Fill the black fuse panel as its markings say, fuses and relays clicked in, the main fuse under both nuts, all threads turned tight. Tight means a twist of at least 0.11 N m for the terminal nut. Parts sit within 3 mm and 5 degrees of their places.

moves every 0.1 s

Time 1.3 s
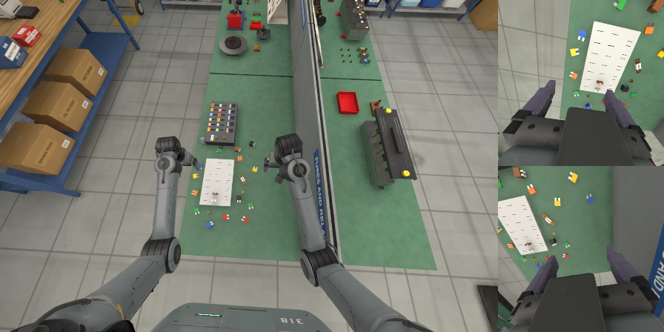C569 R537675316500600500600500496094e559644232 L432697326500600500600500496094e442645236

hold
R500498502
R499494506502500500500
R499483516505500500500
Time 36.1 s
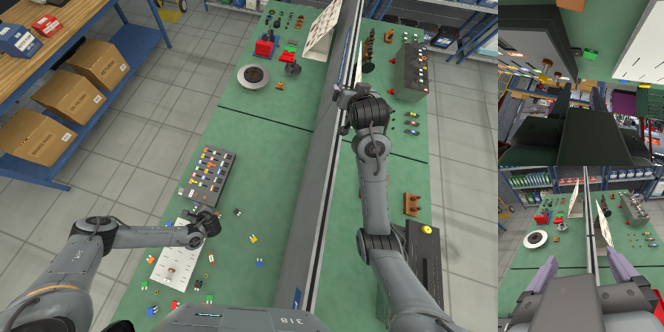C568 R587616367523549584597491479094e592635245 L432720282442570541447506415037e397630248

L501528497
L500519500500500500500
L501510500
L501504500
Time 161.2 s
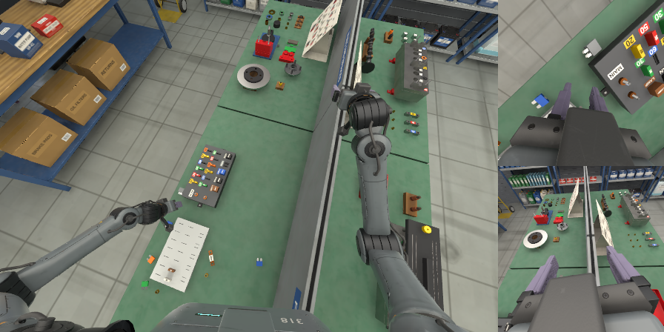C568 R588616367523549584597491479094e592635244 L409725282509596527591481537037e367611217

L473506441491483499500e484474485
L473506441491483499500
L474506441491483499500
L474506440491483499500
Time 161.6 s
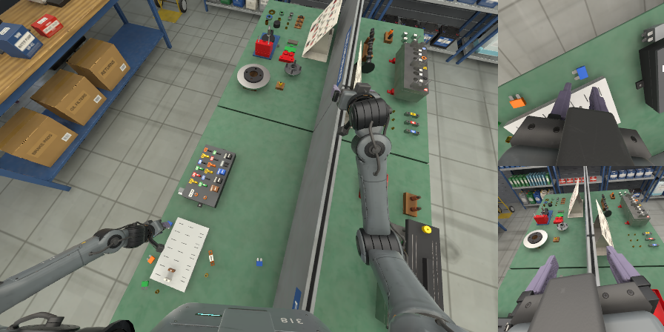C568 R588616367523549584597491479094e592635244 L399727259505598517580486559037e361600210

L474505441492483500500
L473505442492483501500
L474506443492484501500
L478506452493486502500
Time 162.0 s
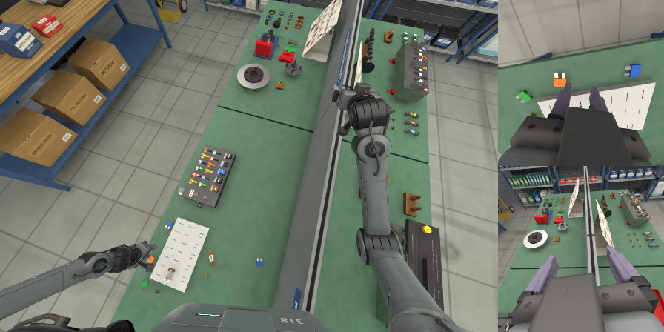C568 R587616367523549584597491479094e592635244 L387730233502600505562495579037e358592207

L484507463495489502500
L491510479497494501500
L496513490
L499511498500499500500
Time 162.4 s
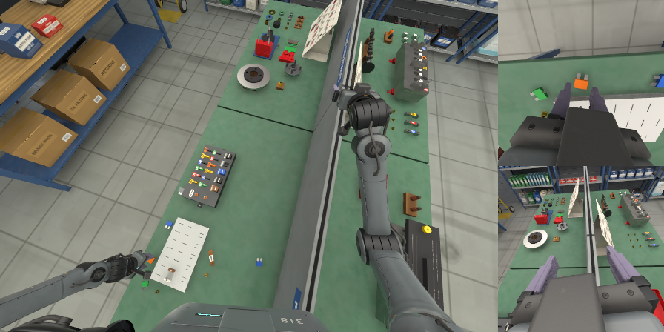C568 R588616367523549584597491479094e592635244 L382735222500600500553500585037e359594204

L500506500
L500502501
hold
hold
L500500500
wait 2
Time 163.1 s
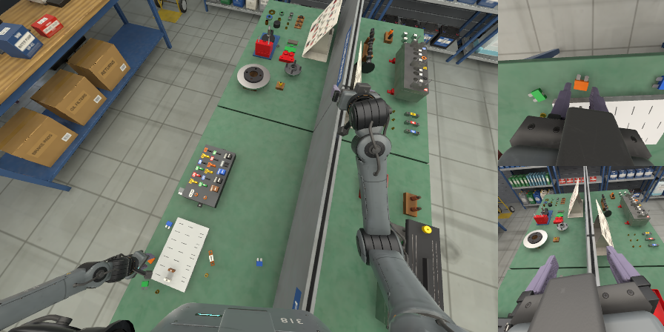C568 R588616367523549584597491479094e592635244 L382736222500600500552500585037e359595203

L500502500
L500504500
L501509500
L500513500
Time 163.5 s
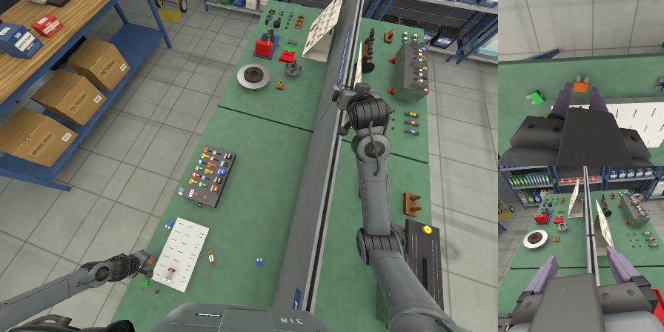C568 R587616367523549584597491479094e592635244 L382738222500600501552500585037e360597202

L500513500
L500510499
L500506500
L500503500
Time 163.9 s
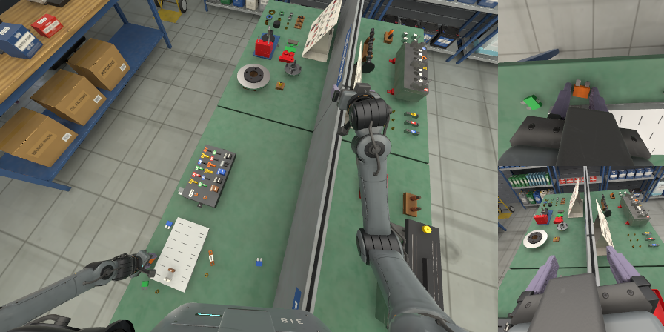C568 R588616367523549584597491479094e592635244 L382742222500600500552500585037e362602201

hold
L500501500
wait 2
L500500500500500500463
hold
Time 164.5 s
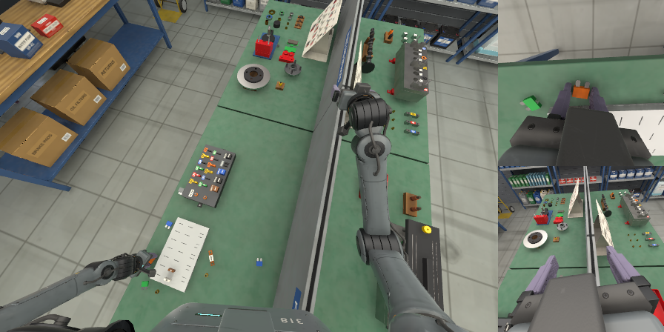C568 R588616367523549584597491479094e592635244 L383743222500600500552500585037e363602201

hold
hold
hold
hold
L500499500
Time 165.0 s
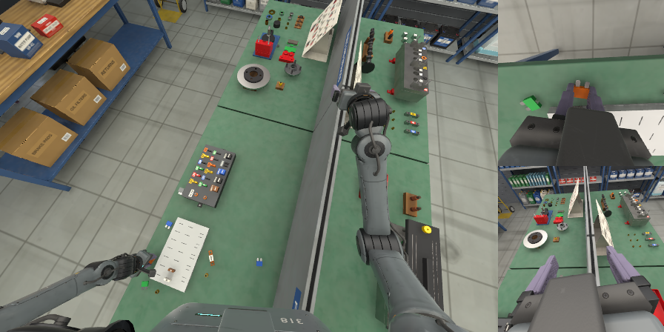C568 R588616367523549584597491479094e592635244 L383743222500600500552500585028e363602201

L500493500
L500487500
L500479501
L501476503499502500500
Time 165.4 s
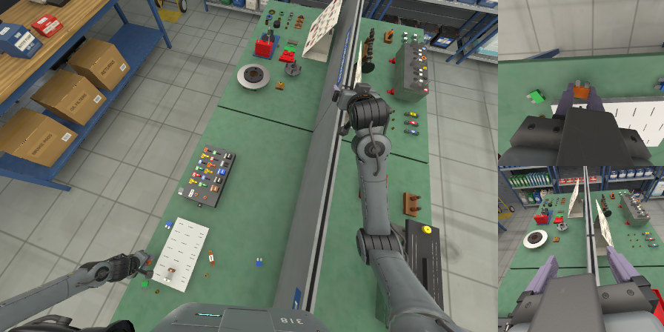C568 R588616367523549584597491479094e592635244 L383736222500600500553500585028e360597203

L503483510499510500500
L507494520500519500500
L511500532500530500500
L514501542500540500500
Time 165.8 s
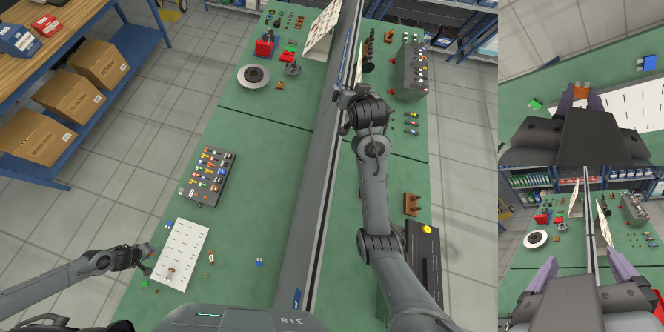C568 R588616367523549584597491479094e592635244 L386733233500600500579500561028e359595206

L515501548500545500500e507518517
L516501549500546500500e508519520
L517501550500546500500
L517501548500546500500
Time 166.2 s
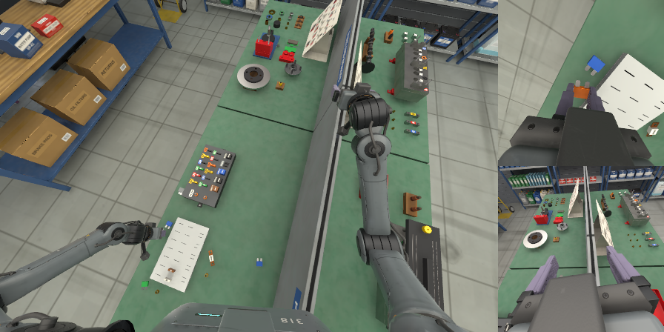C568 R587616367523549584597491479094e592635244 L393733255500600500600500495028e363604214

L516501548500547500500
L516501549500547500500
L517501549500546500500
L516502546500544500500
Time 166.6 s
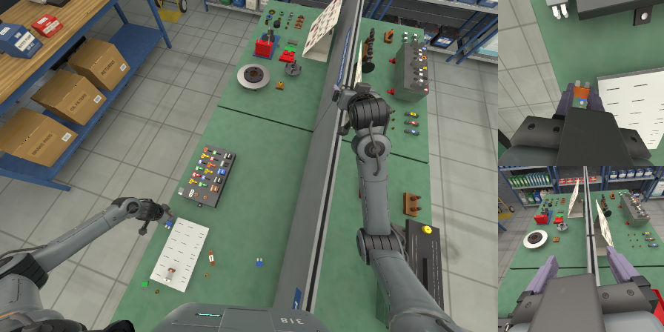C568 R587616367523549584597491479094e592635244 L399734273501600500579500438028e370613226

L512505538500536500500
L509510527500527501500
L505516514500516501500
L502519505500506500500
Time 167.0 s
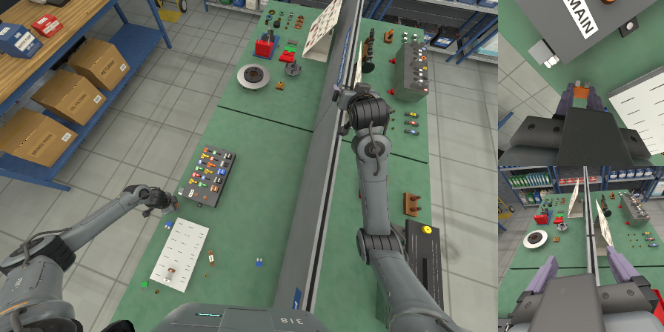C568 R588616367523549584597491479094e592635244 L404739286500600500546500411028e377619236

L500515501
L500508500
L500503500
hold
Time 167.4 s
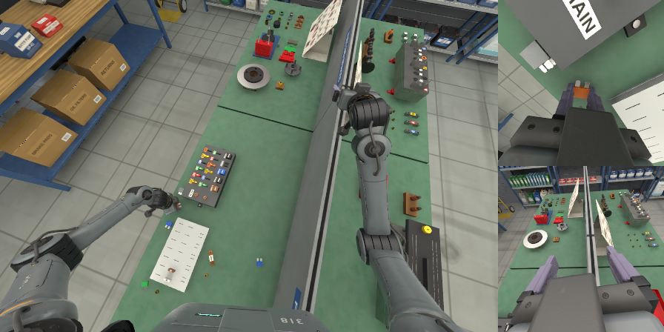C568 R588616367523549584597491479094e592635244 L404742286500600500545500411028e380621237

hold
hold
L500500500500500500510
L500500500500500500509
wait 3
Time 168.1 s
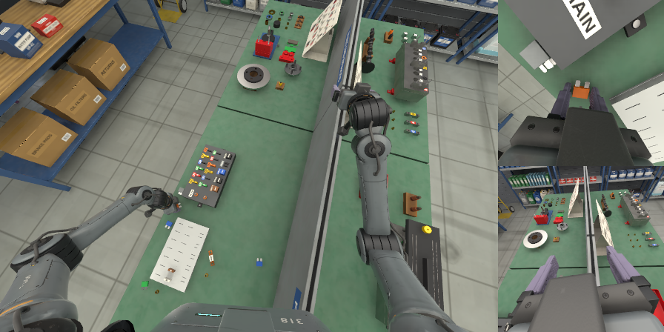C568 R587616367523549584597491479094e592635244 L404742286500600500545500411037e380621237

hold
L500497500
L500492500
L499485500
L500477500
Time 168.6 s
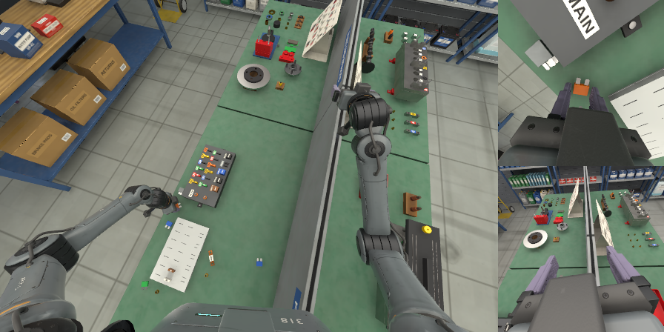C568 R588616367523549584597491479094e592635244 L404739286500600500545500411037e378619236

L500478500501504499500
L500487500502510498500
L500495500503519495500
L500498500505529493500
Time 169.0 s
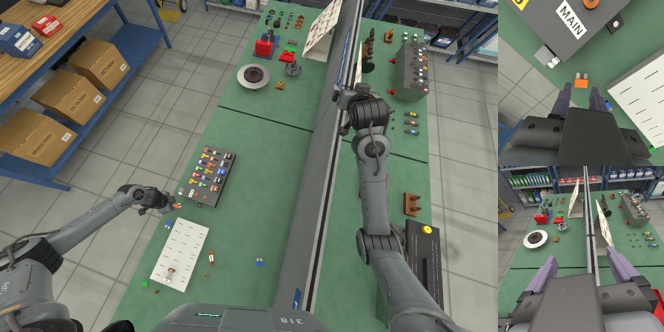C568 R588616367523549584597491479094e592635244 L404732286504600502531501405037e373614234

L500498500508536492500
L500498500510540492500
L500498500512541492500
L500498500515541493500
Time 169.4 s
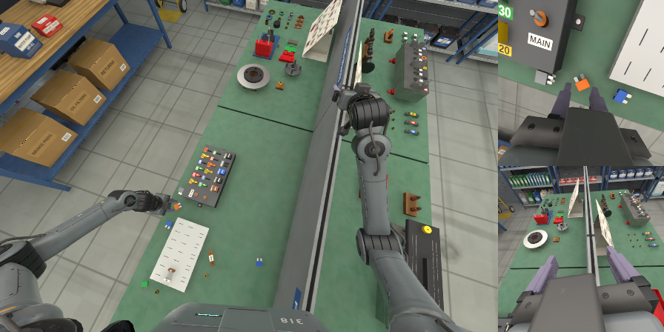C568 R588616367523549584597491479094e592635244 L404731286520598510474515405037e369609232

L500498499517540494500
L500498499518540495500e494490499
L500497501519539496500
L499496501521538497500
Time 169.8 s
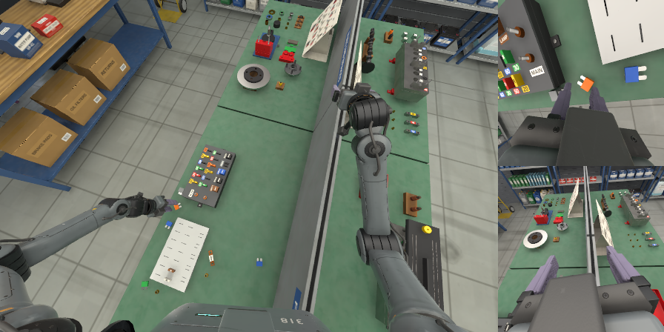C568 R588616367523549584597491479094e592635244 L404730286536591519428540443037e366605231

L499497499523538498500
L500497499525537498500
L500497500526535499500
L499497500527534500500
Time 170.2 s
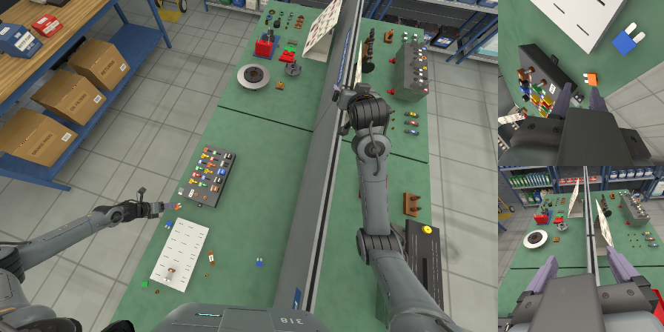C568 R588616367523549584597491479094e592635244 L403729286549583526414551498037e366604230

L499497500528533501500
L499497500530532501500
L500497500532530502500
L500496499532528503500
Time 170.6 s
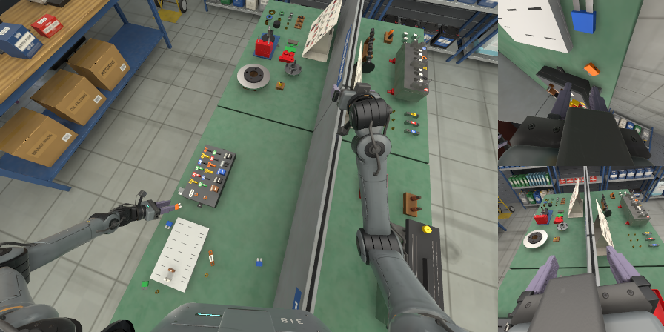C568 R587616367523549584597491479094e592635244 L403728286564570533431532565037e367607230

L500498499529524503500
L499501500523518502500
L500505500516512501500
L500510500508506501500
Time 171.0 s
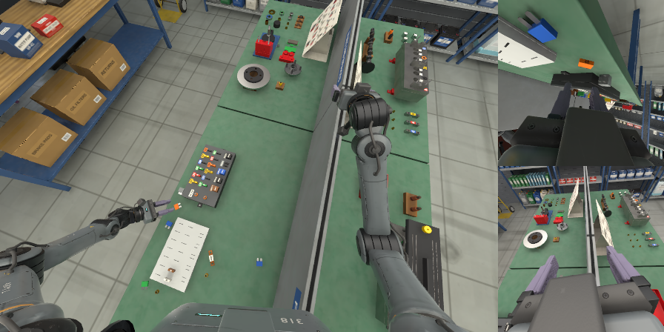C568 R588616367523549584597491479094e592635244 L403727286571560536452504588037e371612230

L500511500
L500507500500500500500
L500503500
hold
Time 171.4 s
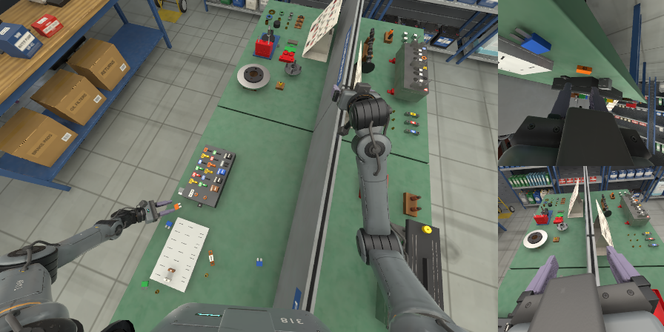C568 R587616367523549584597491479094e592635244 L403731286572559536455500589037e373616231

L500501500
hold
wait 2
L500502500
L500505500
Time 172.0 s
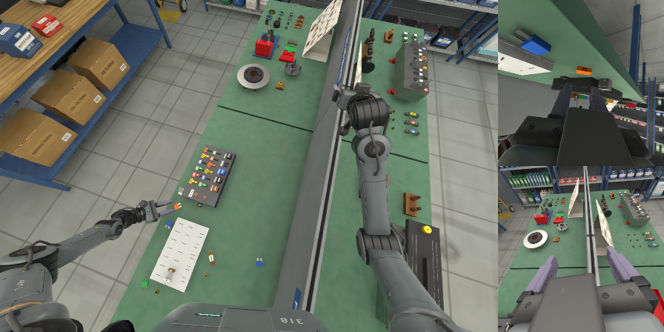C568 R587616367523549584597491479094e592635244 L403732286572559536455500589037e374617231

L501511500
L501516500
L500517500
L500514500
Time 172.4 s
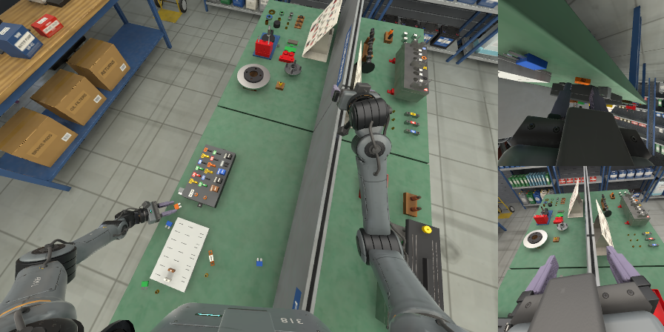C568 R588616367523549584597491479094e592635244 L403738286572559536455500589037e380623232

L500509500
L500504500
hold
hold
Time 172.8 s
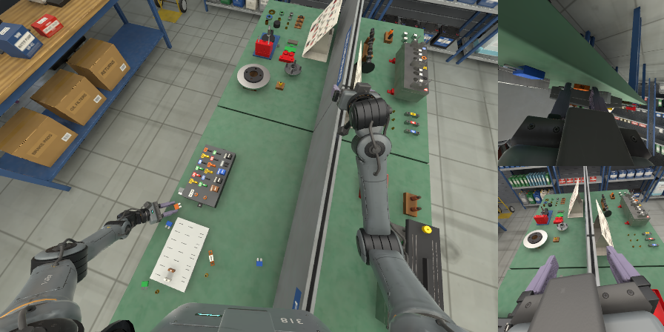C568 R588616367523549584597491479094e592635244 L403740286572559536455500589037e383626232

L499501500500500500463
hold
hold
L500501499
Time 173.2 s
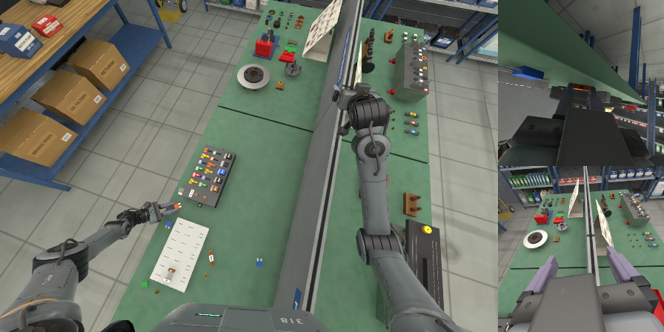C568 R587616367523549584597491479094e592635244 L403740286572559537455500589028e383627232

hold
hold
L501499499
L501495499
L500483501
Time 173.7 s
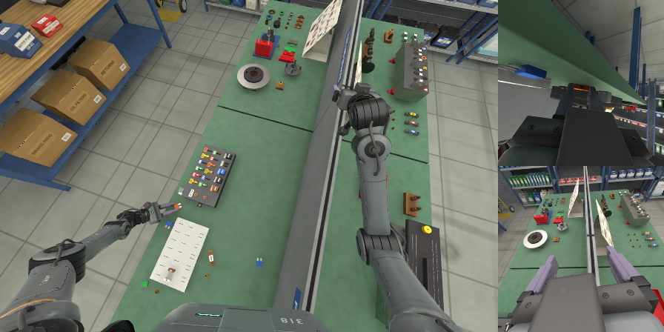C568 R588616367523549584597491479094e592635244 L403739285572559536455500589028e382625232

L499468501
L498457500
L500451501500499499500
L503457504496496498500
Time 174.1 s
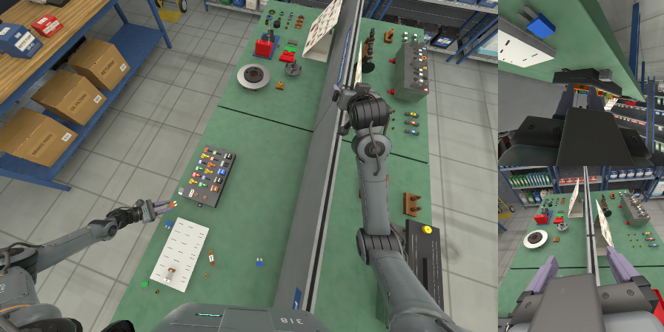C568 R587616367523549584597491479094e592635244 L403725286572559537454500589028e367607230

L507470510489491496500
L511484518482483493500
L515495525476476491500
L516500529473471490500
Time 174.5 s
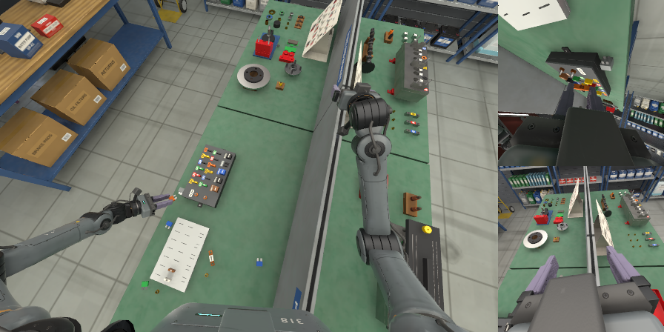C568 R587616367523549584597491479094e592635244 L407714293568562539435526571028e363599230

L517501532472469490500
L517501532472467489500
L517501532473466488500
L517501531474466487500
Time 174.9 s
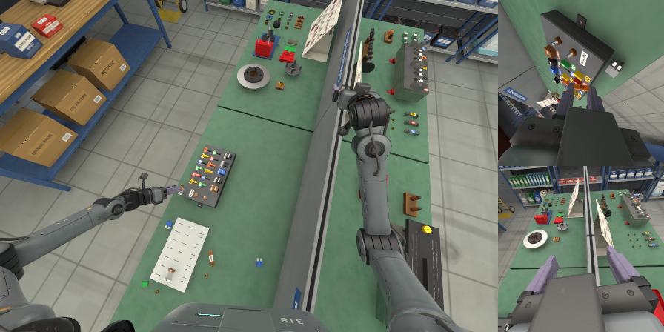C568 R588616367523549584597491479094e592635244 L413714306560568542420556524028e366603233

L517501531475465487500
L517501532476464487500
L517501532478464487500
L516500531479464486500
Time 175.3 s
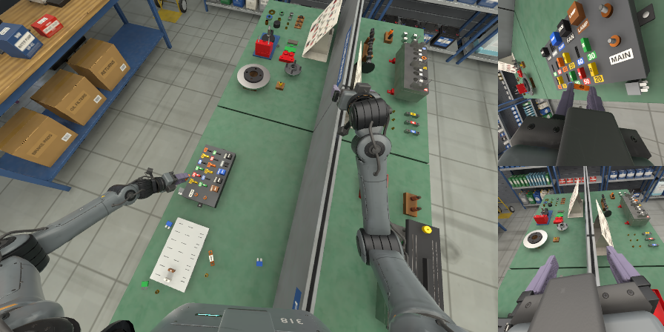C568 R588616367523549584597491479094e592635244 L422714321550573546443568454028e371610237

L516500531480463485500
L516501531481462485500
L517501531482462485500
L517500532483462484500e523516516
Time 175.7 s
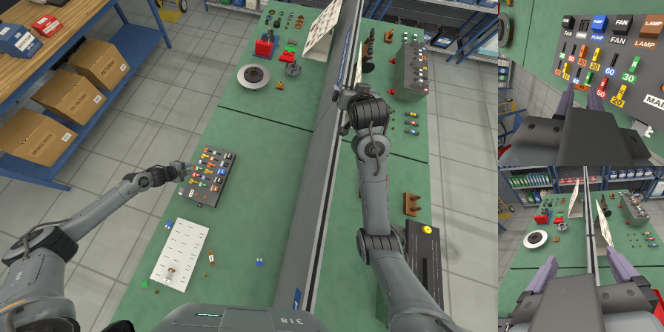C568 R588616367523549584597491479094e592635244 L429715335540577550496556417028e379618242

L516500532484462484500
L516500532486461483500
L517501531487461483500
L517500531488461483500
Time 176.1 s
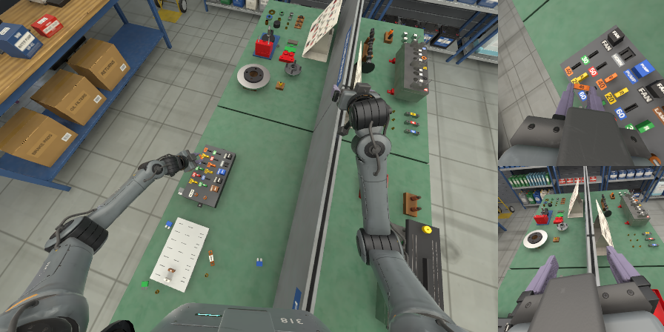C568 R588616367523549584597491479094e592635244 L436715349530580553556530423028e392626249

L516499531490461483500
L514503527492465485500
L512509522494472487500
L508513515497481491500
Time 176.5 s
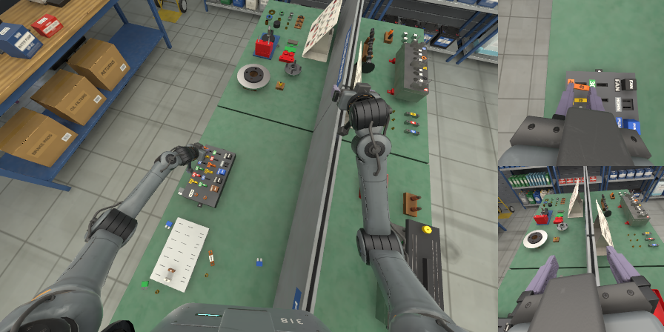C568 R588616367523549584597491479094e592635244 L442717361520581555592504460028e408631255

L504517507499490496500
L500516502
L500510500
L500504500500500500500
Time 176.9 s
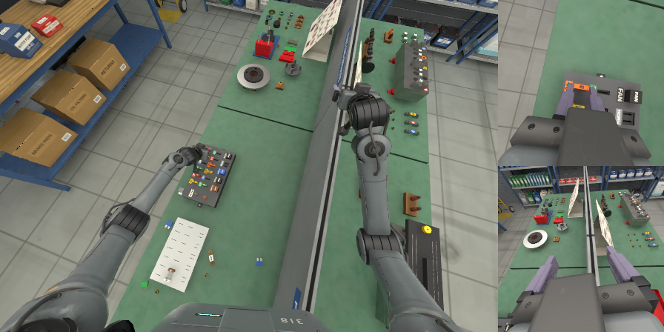C568 R588616367523549584597491479094e592635244 L443723363518581556595500469028e414632258

L500501500
hold
hold
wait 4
L500502500
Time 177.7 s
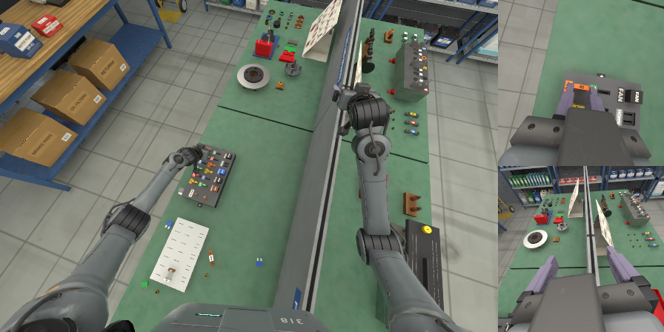C568 R588616367523549584597491479094e592635244 L443723363518581556595500469028e414632258

L500503500
L501506500
L500508499
L500509498
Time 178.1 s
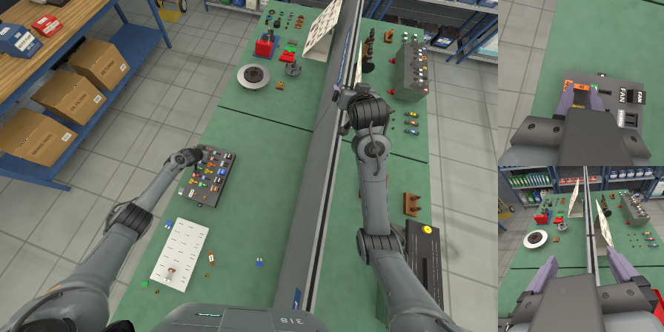C568 R588616367523549584597491479094e592635244 L443726363518581556595500469028e416632259

L499510497
L499512495
L499513493
L499515493
